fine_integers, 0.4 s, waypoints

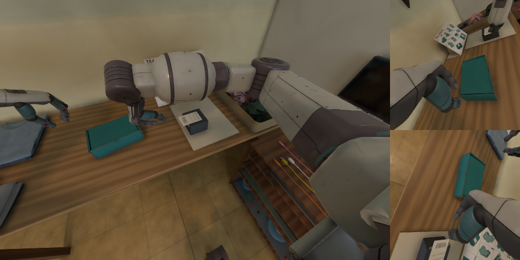R 662 -54 179, 17 -67 -72, 47 70 -54, 18, tips 22 32 153, 23 85 155, 8 54 93. L 802 324 209, 3 1 -100, -57 82 -1, 25, tips 21 -35 153, 30 -81 155, 6 -80 154. Base. Camera 218 -33 591, 59 -27 -76, -42 -91 0
66178,-5439,17930,5685,25844,-9487,1777,2165,3163,15341,2260,8540,15482,828,5420,9283,80212,32401,20927,-9235,29719,-38,2451,2106,-3547,15314,3005,-8054,15479,592,-8021,15430,0,0,0

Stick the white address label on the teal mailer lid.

64307,-7719,17961,1963,25055,-11687,1068,2166,3588,15260,2306,8107,15399,824,5427,9146,80215,32394,20940,-9235,29716,-39,2426,2098,-3538,15315,3001,-8093,15502,596,-8031,15459,14,-7,3
